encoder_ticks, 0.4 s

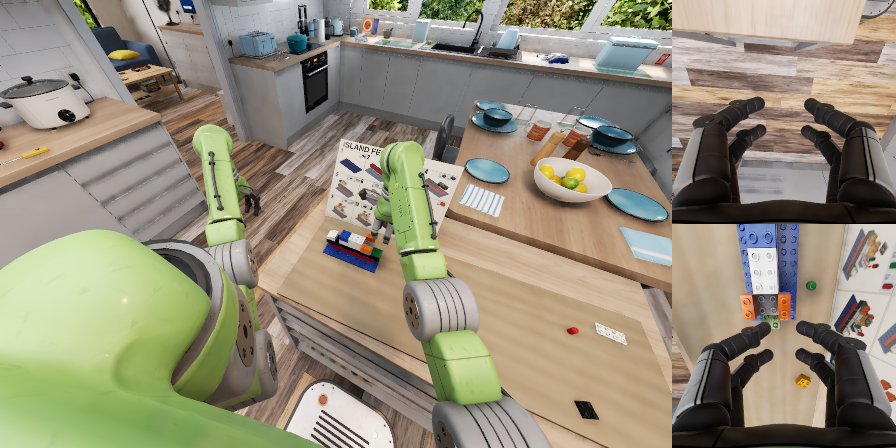R joints -33 38 44 35 113 156 143, 556 123 140, 0 0 -100, 100 5 0, 27, tips 18 -21 146, 18 21 146, -18 22 146, -18 -21 146. L joints 46 2 94 20 67 -156 24, 406 537 141, 0 -1 -100, -100 -4 0, 43, tips 18 30 146, 18 -29 146, -18 -30 146, -18 30 147. Torso joints 708. Base. Camera 104 54 672, 59 30 -75, 46 -89 1
1673,2476,2548,2442,3335,3826,3672,27,18,-21,146,18,21,146,-18,22,146,-18,-21,146,2566,2073,3115,2275,2813,271,2323,43,18,30,146,18,-29,146,-18,-30,146,-18,30,147,708,0,0,2048

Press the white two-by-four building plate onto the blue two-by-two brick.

1664,2497,2521,2441,3339,3816,3688,27,18,-21,146,18,22,147,-18,21,146,-18,-22,146,2575,2094,3086,2277,2810,278,2309,44,18,30,146,18,-30,146,-18,-29,146,-18,30,146,708,-2,-74,2050
